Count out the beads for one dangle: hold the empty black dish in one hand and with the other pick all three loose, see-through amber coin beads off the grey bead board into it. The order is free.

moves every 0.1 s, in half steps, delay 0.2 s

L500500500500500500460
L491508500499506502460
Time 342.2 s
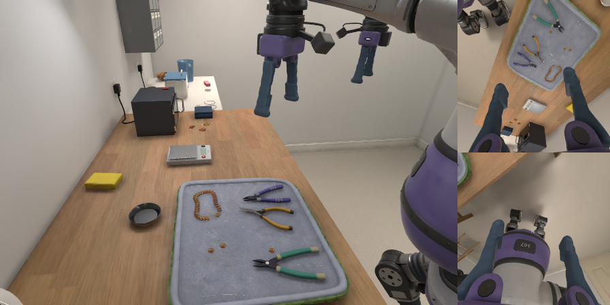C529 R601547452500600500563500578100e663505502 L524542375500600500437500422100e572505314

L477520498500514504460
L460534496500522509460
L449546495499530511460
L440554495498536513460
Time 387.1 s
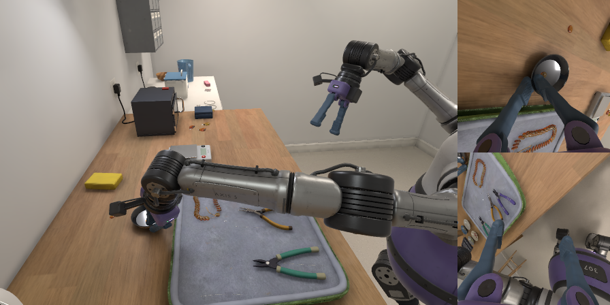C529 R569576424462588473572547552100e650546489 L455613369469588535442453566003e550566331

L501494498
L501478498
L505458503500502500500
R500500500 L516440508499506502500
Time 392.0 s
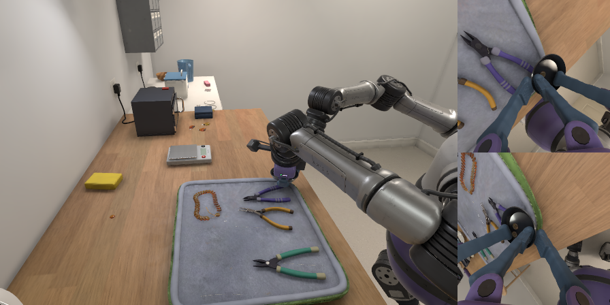C529 R545603409461587469571549551003e632563471 L537602397511588546521453586004e569560302

hold
L497488496
L493468488499498502500
L472460480496496507500
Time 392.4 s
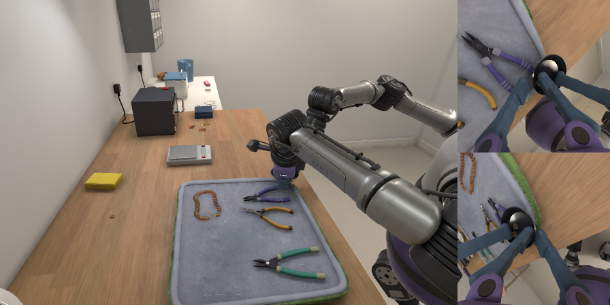C529 R545603409461587469571549551003e632563471 L536601397511588546521453586018e569560302

L438466476491492514500
L412480475488490521500
L399490475485486526500
L391496473484484528500
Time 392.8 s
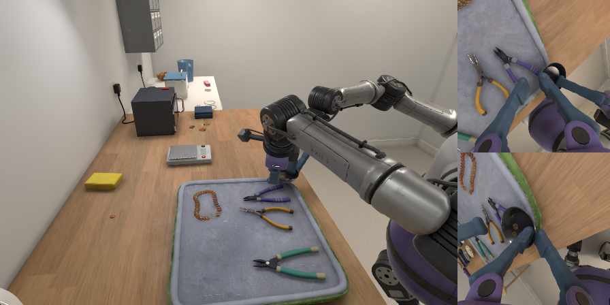C529 R545603409461587469571549551003e632563471 L524594392500591541521460589018e570556305

L388498474483484530500e494470539
L387500476483484530500e492472543
L390498475485484531500e488478543
L388498474485484531500
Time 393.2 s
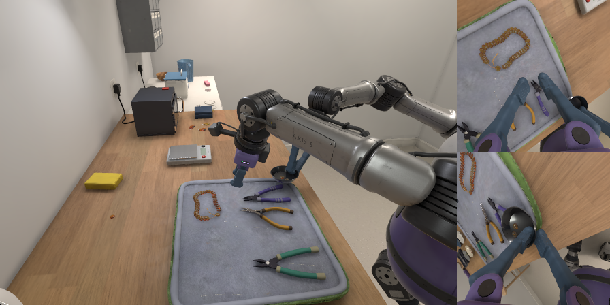C529 R545603409461587469571549551003e632563471 L499593386476593528517475595018e568549313

L388498474482484531500
L388498474482484531500
L390496475485484531500
L389500477487488531500
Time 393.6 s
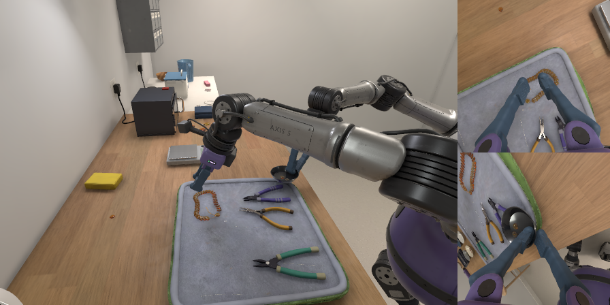C529 R545603409461587469571549551003e632563471 L475592381453588513509490599018e564547324

L389510481489492532500
L392524489494498535500
L396536498499506538500e469536532
L403542502502510537500
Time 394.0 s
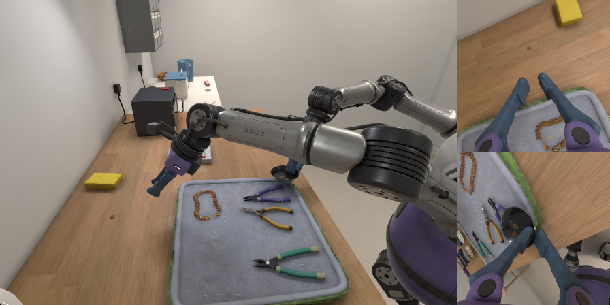C529 R545603409461587469571549551003e632563471 L450594377434575503504499600018e557552335

L413540504504510533500
L424536501504508529500
L435530502501508525500
L450524502501506521500
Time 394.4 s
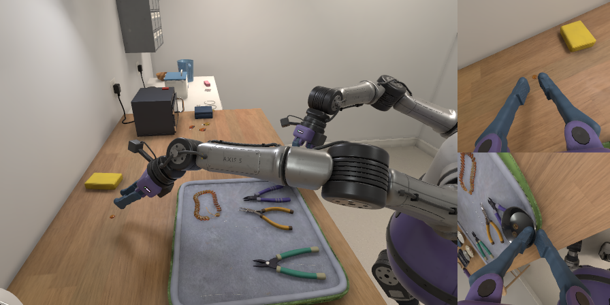C529 R545603409461587469571549551003e632563471 L431603377418557509511499599018e550562342

L462518501501504516500
L473512500501504512500
L484508501
L491504500501502503500
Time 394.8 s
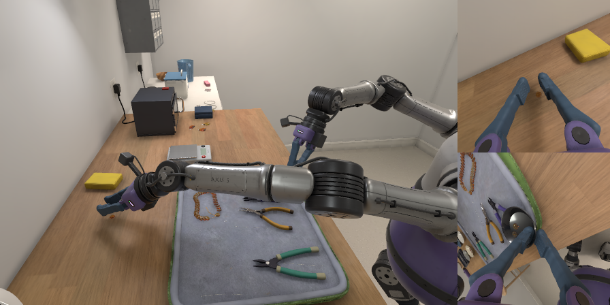C529 R545603409461587469571549551003e632563471 L422607378413547513515500599018e546571346

hold
hold
hold
L501506503501500503489
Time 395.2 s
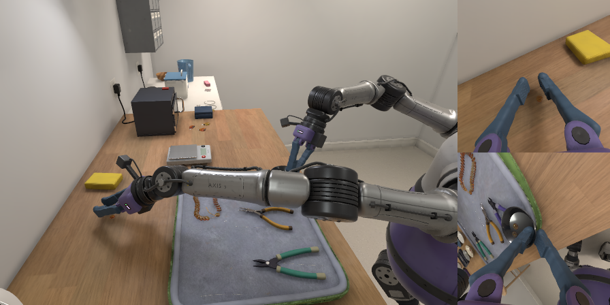C529 R545603409461587469571549551003e632563471 L421607378412546514516500599018e546573346

L501512503500500504500
L501516503500500504500
L501516503
L502512501
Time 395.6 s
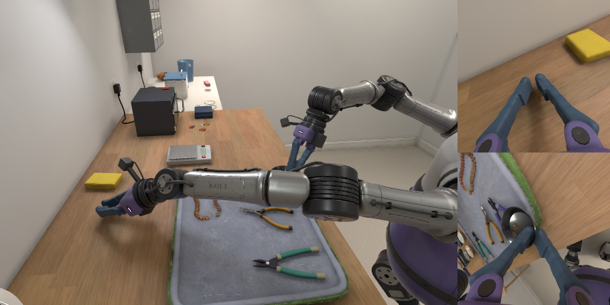C529 R545603409461587469571549551003e632563471 L421609378411543514515500599004e546572346

L500510500
hold
L499504502
hold
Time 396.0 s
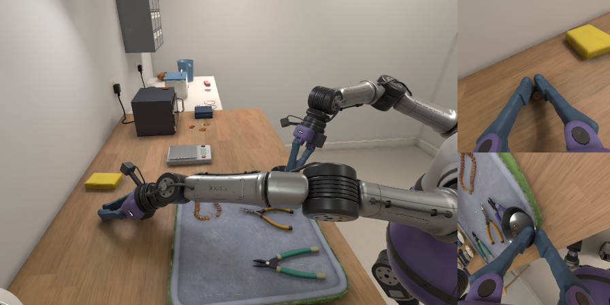C529 R545603409461587469571549551003e632563471 L421612378411543514515500599004e546573347

hold
hold
L505500498499502497500
L510500498498504495500
L512500497499502493500
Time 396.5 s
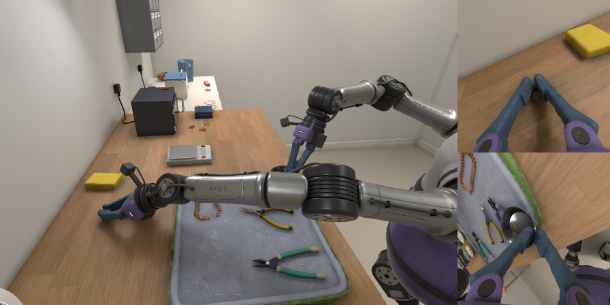C529 R545603409461587469571549551003e632563471 L421612379411543514516500599004e546573346

L518502495499502493500
L524502496500504491500
L529502494499504488500
L533502492498504486500
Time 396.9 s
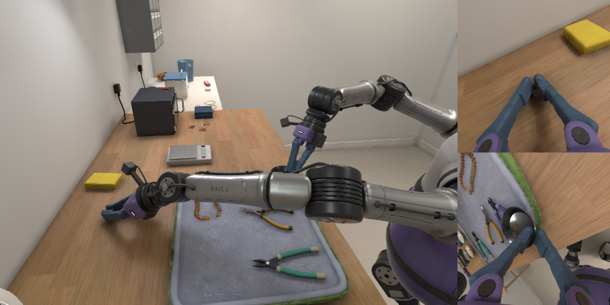C529 R545603409461587469571549551003e632563471 L425612378414548516518500598004e547570342

L537502489496504485500
L538502485497504483500
L540502486495506482500
L540502486495506482500
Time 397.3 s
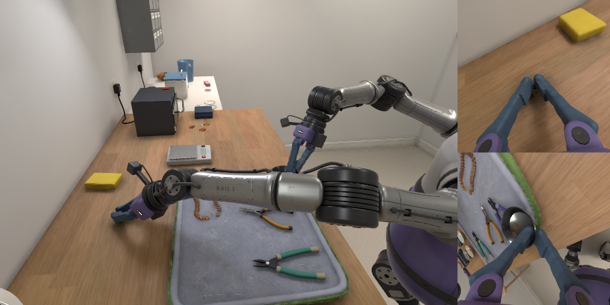C529 R545603409461587469571549551003e632563471 L432612376420558517521500598004e550566334

L541502484497504483500e514484471
L539502483496504485500
L537502484496504485500
L531502486496504485500
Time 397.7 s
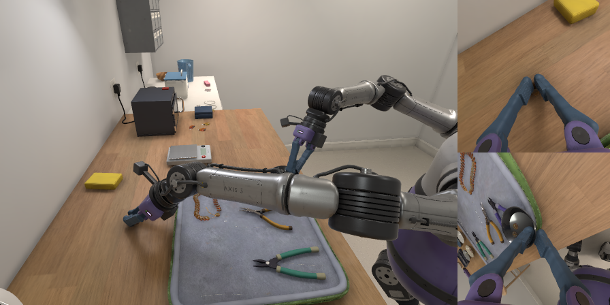C529 R545603409461587469571549551003e632563471 L442613372429568518525500597004e553563327

L529500485495504487500
L526500488497504488500
L520500490498504490500
L514502494498502495500
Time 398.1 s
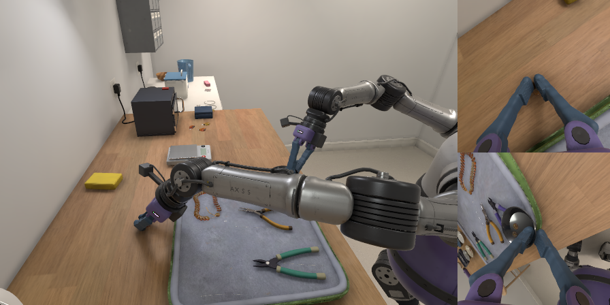C529 R545603409461587469571549551003e632563471 L449613369437576518528500596004e555563323

L510502494498500495500
L506500496
L503500499
L503500499
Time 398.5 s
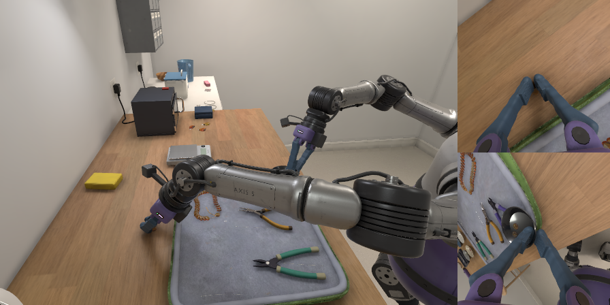C529 R545603409461587469571549551003e632563471 L452613367441579518529500596004e555563321

hold
hold
hold
L497488501499496497514
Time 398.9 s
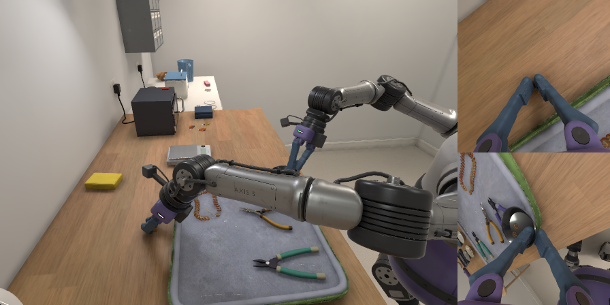C529 R545603409461587469571549551003e632563471 L452613367441579518529500596004e556563321

L496478500499492493500
L500482500499482493500
L502494496501474494500
L502498496502468492500
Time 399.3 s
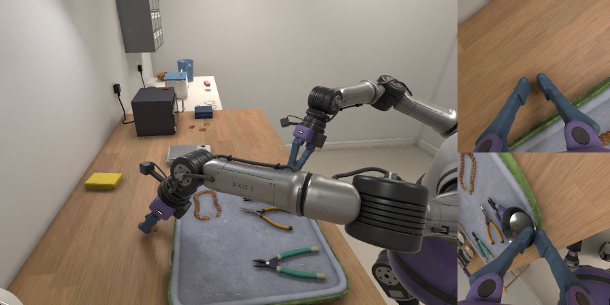C529 R545603409461587469571549551003e632563471 L452610367443581515524499597018e555561325

L503500495500466491500
L504500495500466491500
L504500495502466492500
L504500497502466492500
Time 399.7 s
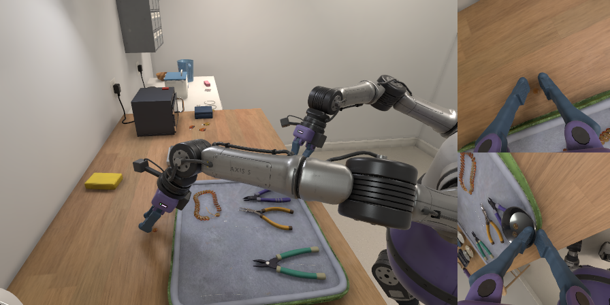C529 R545603409461587469571549551003e632563471 L452609366446584501500498600018e554558332

L504500497502466492500
L504500495500466491500
L504500495500468491500
L505500498501472494500
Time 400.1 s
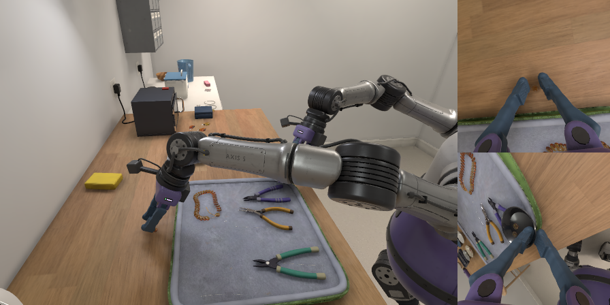C529 R545603409461587469571549551003e632563471 L453609365453588489473498596018e552558340

L504498500500476496500
L502498496500480496500
L501500498500484496500
L503502499500488496500
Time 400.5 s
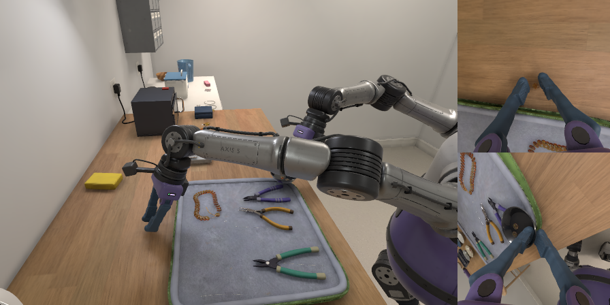C529 R545603409461587469571549551003e632563471 L454609365460590480454499589018e550560347

L502500501501494498500
L500500500500496500500
hold
hold
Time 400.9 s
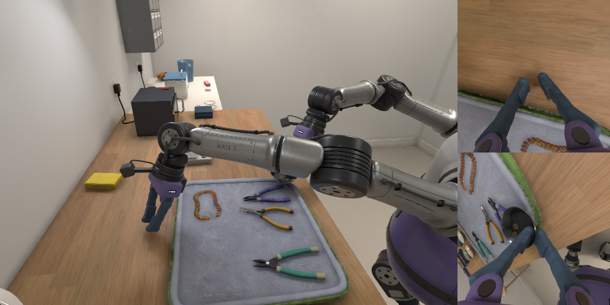C529 R545603409461587469571549551003e632563471 L454609365464591478447500585018e550561350

hold
L501506498502490496500
L501512498505484494500
L500516500504488495500
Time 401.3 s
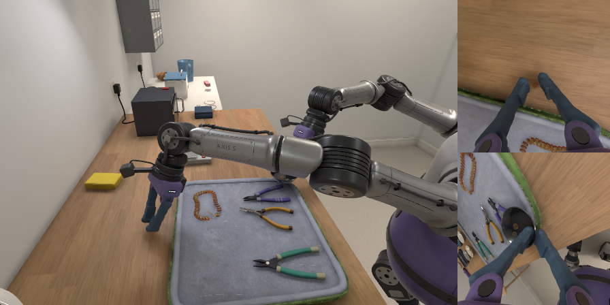C529 R545603409461587469571549551003e632563471 L454609365465591477446500584018e549562352

L501514498
L500512500
L498512499
L498512499
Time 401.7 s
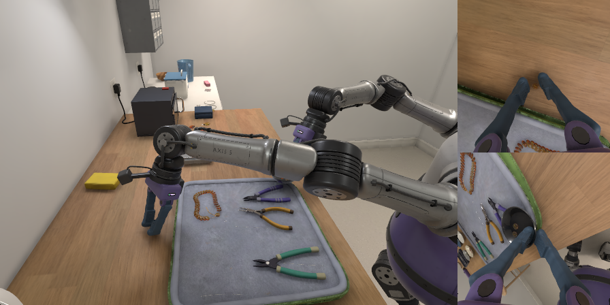C529 R545603409461587469571549551003e632563471 L455613364469592477439500580018e548565353

L498512499
hold
hold
L498520499
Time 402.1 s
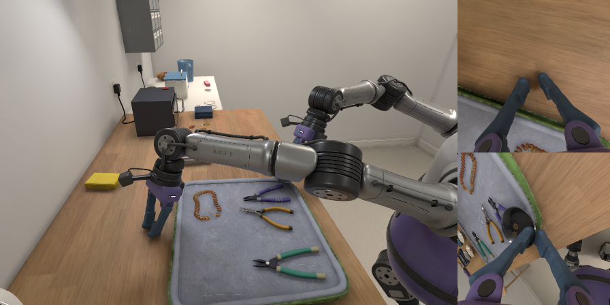C529 R545603409461587469571549551003e632563471 L454613364469592477439500580018e548565353

L498526499500500500491
L498526499499500497491
L498526499499500497491
L496526505501502498496
hold
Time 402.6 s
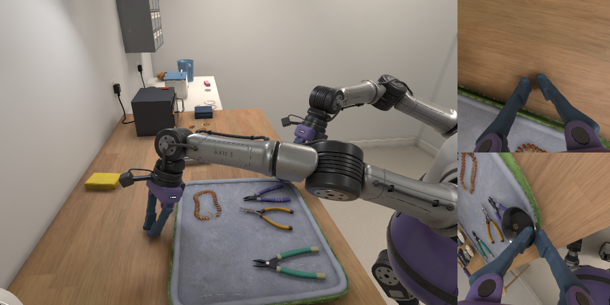C529 R545603409461587469571549551003e632563471 L455613364469592476439500579011e548565353

hold
hold
L495526502501500498497
L496524503
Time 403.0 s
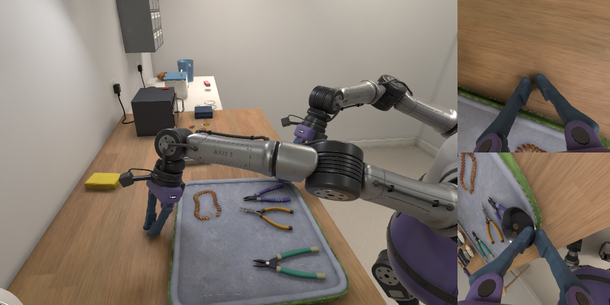C529 R545603409461587469571549551003e632563471 L455613364468592476440500580008e548565353

L497516501
L497506501
L497496501
L497492501
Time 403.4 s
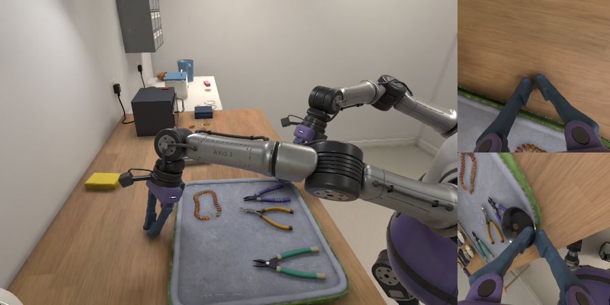C529 R545603409461587469571549551003e632563471 L455613364469592477440500580004e548565353

L499492502500500500507
hold
L500498500
hold
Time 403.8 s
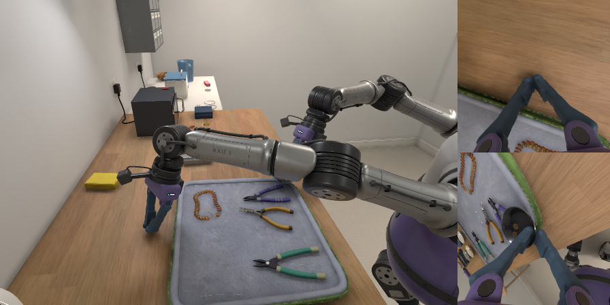C529 R545603409461587469571549551003e632563471 L454612364469592477440500580001e548566354

hold
L500500500500500500514
R500500500
hold
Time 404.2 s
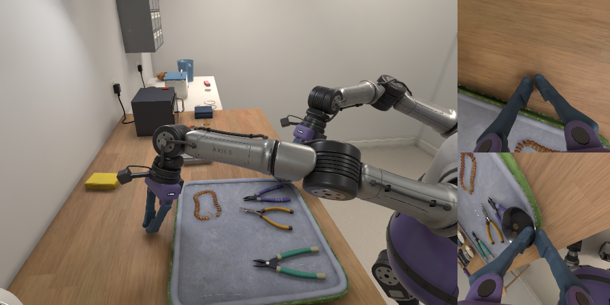C529 R545603409461587469571549551003e632563471 L454612364469592477440500580017e548566354

hold
L504504502501512498500
L506508505501522498500
L505508504502522501500
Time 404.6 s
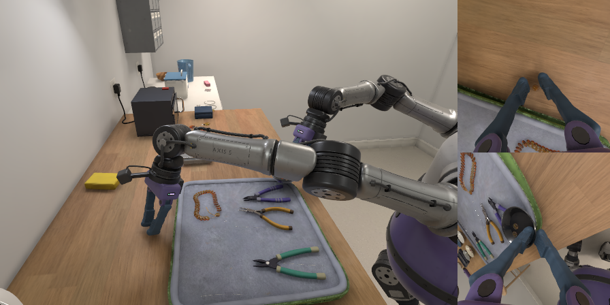C529 R545603409461587469571549551003e632563471 L455612364469592478443500582018e548565353

L501508503500516500500
L500508500
L500508500
hold
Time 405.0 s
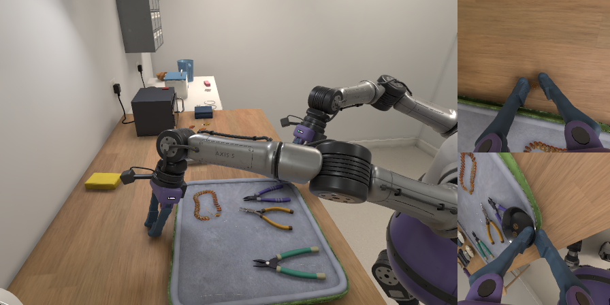C529 R545603409461587469571549551003e632563471 L455613365467592482453500588018e549563348

L500508500501500498491
hold
hold
L498506499500500500497
hold
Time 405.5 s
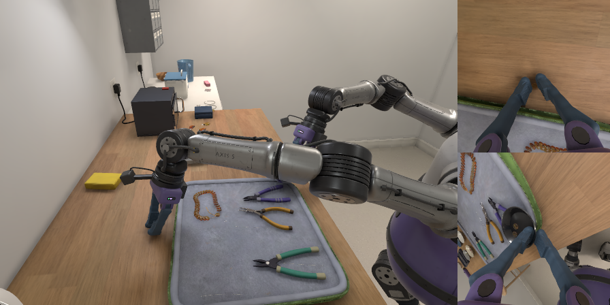C529 R545603409461587469571549551003e632563471 L455613365467593482453500588009e549563348

hold
hold
L502508496501502498500
L502508492
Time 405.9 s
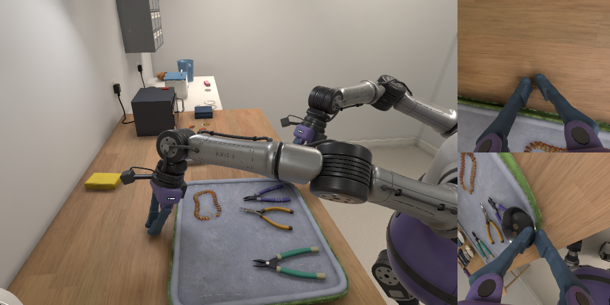C529 R545603409461587469571549551003e632563471 L455613365467593482453500588008e549563348

L505510485502504496500
L507512477502508492500
L510514469503510490500
L509516467503510490500
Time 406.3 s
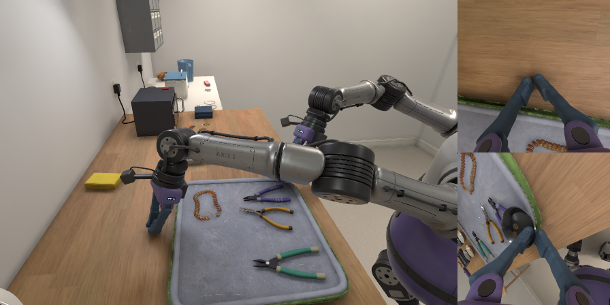C529 R545603409461587469571549551003e632563471 L456613364467593485456499590003e549562345

L512512466503512490500
L513514460503514488500
L514514458503514488506
L512510461503514488500
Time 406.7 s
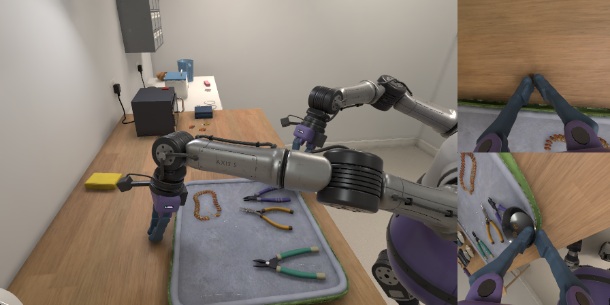C529 R545603409461587469571549551003e632563471 L459613358473596490465499593003e550563338

L510506469501512489500
hold
L497502505501498503500
L496502509501496503500
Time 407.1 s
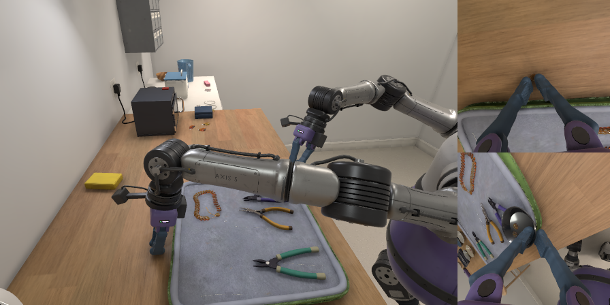C529 R545603409461587469571549551003e632563471 L461614351479598495474500596007e550564335

hold
hold
hold
L499494502
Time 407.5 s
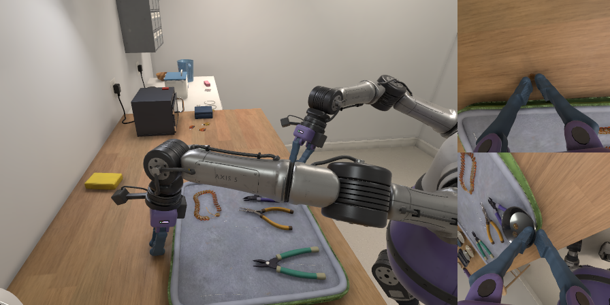C529 R545603409461587469571549551003e632563471 L461614351478597494472499596007e550564335

L495486502499502502503
L478486496498510508503
L464492491496516513503
L464500491496512513497
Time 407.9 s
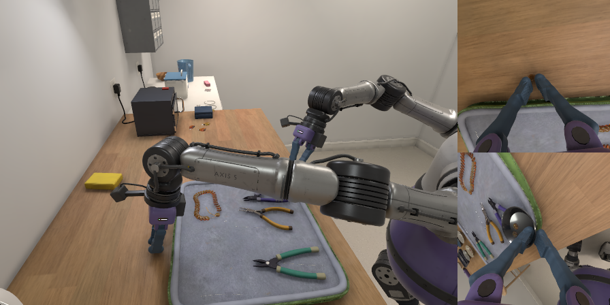C529 R545603409461587469571549551003e632563471 L459612351476597495476499597010e550564336

L473502496497504510500
L487508498499500506500
L496512500
L501510498500500500500
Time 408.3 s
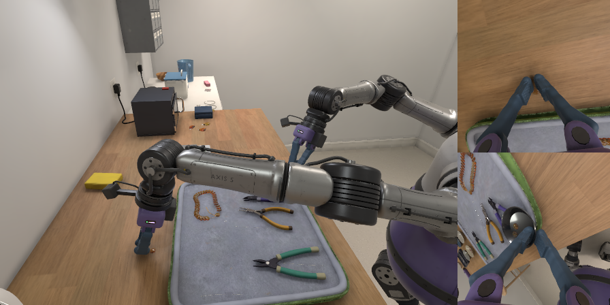C529 R545603409461587469571549551003e632563471 L453613350468595494481500598004e549566338

L506506501
L512504503500500496500
L518504504502500492500
L520504505502500492500
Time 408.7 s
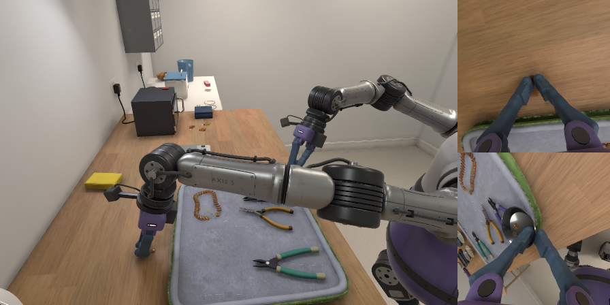C529 R545603409461587469571549551003e632563471 L454614350469595494481500598004e549566336

L522504504502500492500
L521504503502500492500
L516504503501500494500
L510504503500500496500
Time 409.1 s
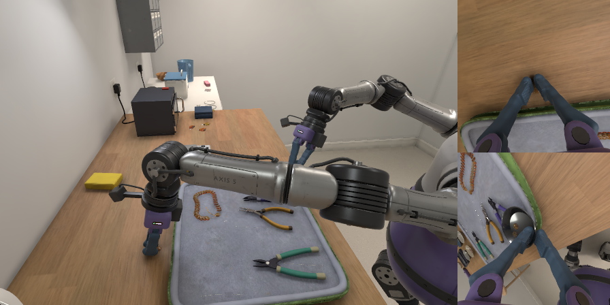C529 R545603409461587469571549551003e632563471 L458614351474597495481500598004e550565334

L506502501502500496514
L500496500501500498500
L499490497
L506488501501500494500
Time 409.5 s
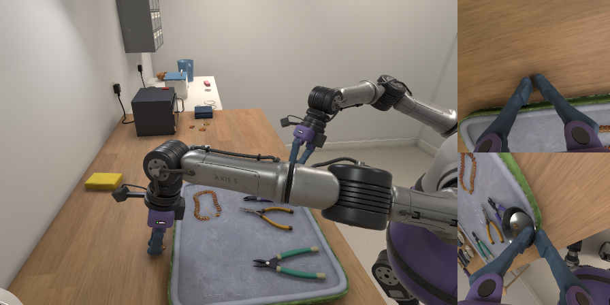C529 R545603409461587469571549551003e632563471 L460614352477597496481500598018e550565335

L518488504502500487500
L518494504503500486500
L511498501503500490500
L505500503
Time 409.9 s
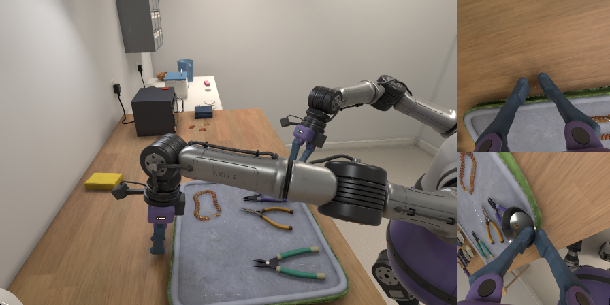C529 R545603409461587469571549551003e632563471 L462611352484599497481500598018e549565338

hold
L500500500
hold
hold
hold
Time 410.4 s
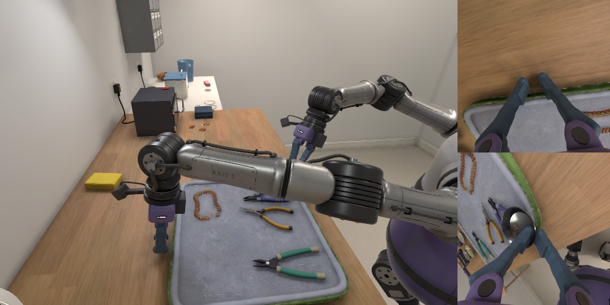C529 R545603409461587469571549551003e632563471 L463611352486599497481500598018e549565338

L497502501501490498497
L496506500502478496500
L496510500503474495500
L498510499503476495500
